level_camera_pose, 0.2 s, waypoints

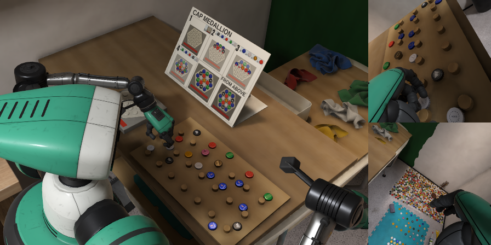R 297 688 410, 0 100 0, 82 0 57, 96, tips 15 -12 123, 21 106 124, 4 106 125, -13 107 122, -28 104 102. L -82 1023 943, -2 100 1, -80 -3 60, 23, tips 16 -20 107, 16 -73 107, 6 -44 74, -10 -41 66, -22 -39 60. Base. Camera 1914, 0 70 71, 100 0 0
R574672352500600500582500557096t500500500i500500500m500500500r500500500l500500500 L479756486498600501420497560023t500500500i500500500m500500500r500500500l500500500 B500500500

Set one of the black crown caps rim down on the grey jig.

L484756477498600501418498557024
